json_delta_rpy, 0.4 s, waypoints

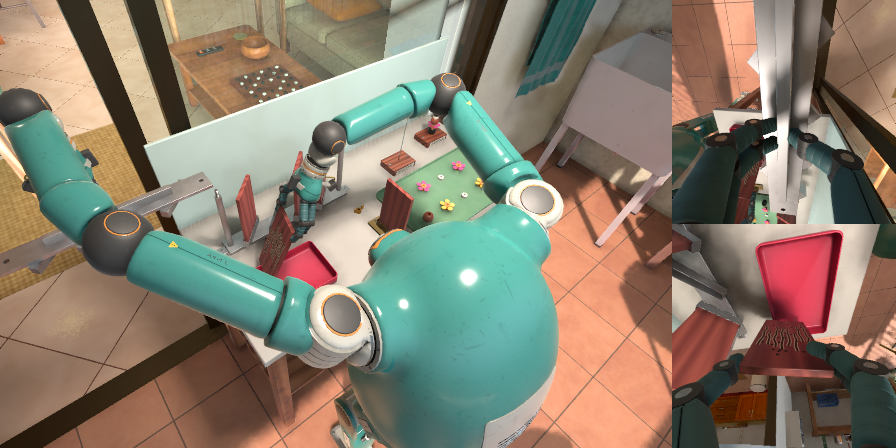R 387 128 1023, 2 45 -89, -100 5 0, 78, tips 0 -51 145, 12 32 145, -12 55 146. L 525 469 1126, -11 -14 -98, 99 3 -12, 6, tips 0 11 145, 12 -12 146, -12 -12 147. Base. Camera -167 390 1746, 52 -38 -77, -54 -84 5

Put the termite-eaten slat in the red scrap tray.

{"right": {"position": {"x": -24.9, "y": 2.5, "z": -15.7}, "rotation": {"roll": 9.4, "pitch": -4.6, "yaw": 11.7}, "grip": 0.47, "thumb": {"thumb_x": 0.0, "thumb_y": 19.6, "thumb_z": -0.9}, "index": {"index_x": 0.0, "index_y": -5.0, "index_z": -0.5}, "middle": {"middle_x": 0.0, "middle_y": -25.8, "middle_z": 0.0}}, "left": {"position": {"x": -0.6, "y": -0.8, "z": 1.9}, "rotation": {"roll": 0.3, "pitch": 0.0, "yaw": -0.2}, "grip": 0.00, "thumb": {"thumb_x": 0.0, "thumb_y": -31.0, "thumb_z": -19.1}, "index": {"index_x": 0.0, "index_y": 24.7, "index_z": -13.5}, "middle": {"middle_x": 0.0, "middle_y": 30.0, "middle_z": -17.0}}, "base": {"forward": 0.7, "left": 0.5, "turn_left": 0.0}}
